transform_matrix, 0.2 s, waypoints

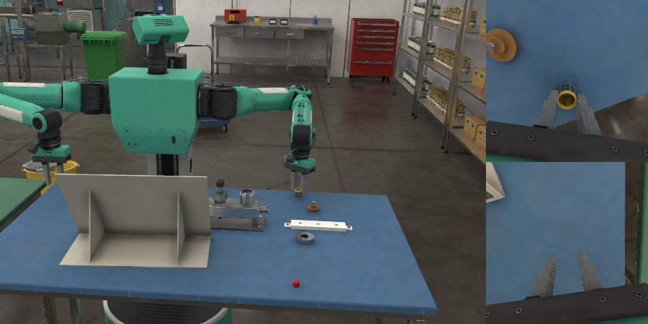R 422 -271 971, 0 1 -100, 0 -100 -1, 33. L 167 546 881, 1 0 -100, -58 -81 0, 27. Base. Camera 1963 462 1634, -94 -7 -34, -8 100 2
right matrix: 1.000 0.000 0.002 0.422 0.000 -1.000 0.006 -0.271 0.002 -0.006 -1.000 0.971; gripper: 0.033
left matrix: 0.814 -0.581 0.006 0.167 -0.581 -0.814 -0.002 0.546 0.006 -0.002 -1.000 0.881; gripper: 0.027
base: 0.000 0.000 0.000

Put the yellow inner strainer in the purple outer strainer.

right matrix: 1.000 0.000 -0.001 0.422 0.000 -1.000 -0.001 -0.272 -0.001 0.001 -1.000 0.971
left matrix: 0.813 -0.583 0.001 0.168 -0.583 -0.813 -0.003 0.546 0.002 0.002 -1.000 0.883; gripper: 0.012
base: 0.000 -0.001 0.000
